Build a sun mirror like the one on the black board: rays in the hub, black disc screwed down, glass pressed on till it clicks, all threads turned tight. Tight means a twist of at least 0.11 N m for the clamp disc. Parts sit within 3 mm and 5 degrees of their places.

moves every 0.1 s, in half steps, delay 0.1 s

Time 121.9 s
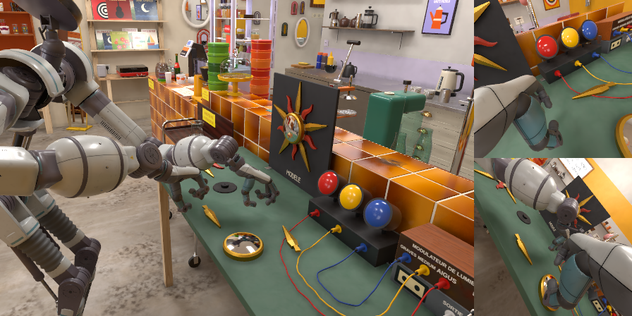C522 R471642496537593497559479578021t524529633i525587636m509554593e369565389 L527664531512595472403505477019t525469633i525415635m509446593e407645614

L556508404487504494500e567430480
L551508412487504494500e563426478
L546506421486504496500e554430472
L538504436488504497500e542440473
L526504455492502497500e533454480
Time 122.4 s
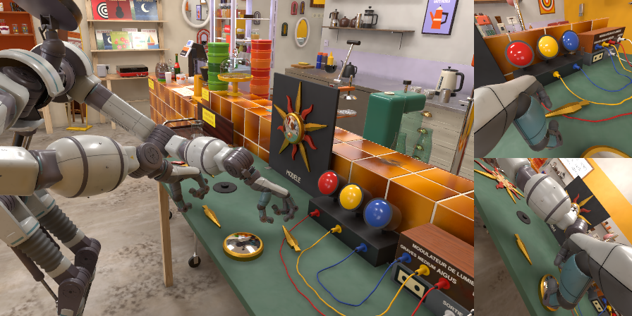C522 R471642496537593497559479578021t524529633i525587636m509554593e369565389 L540665506513591461402505481019t525469633i525415635m509446593e422627605

L517502474e523466491
L510502485496500500500e515476496
L507502495e508486501
L504498499
hold
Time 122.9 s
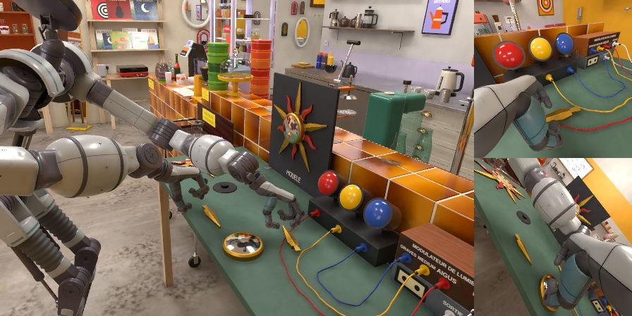C522 R471642496537593497559479578021t524529633i525587636m509554593e369565389 L544666500513590458402506481019t525469633i525415635m509446593e428618601

hold
hold
hold
L508510499e504492497
L516520498500500498500e507484489
L523532495e510478481
